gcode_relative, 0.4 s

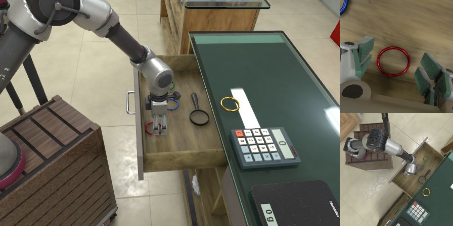R 515 425 34, 2 2 -100, 70 -71 0, 83. Camera 937 -114 839, -39 56 -73, 78 62 6

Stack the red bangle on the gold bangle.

G91 G1 X0.8 Y-0.4 Z-16.2 A0.2 B-0.4 C0.5 S83.2
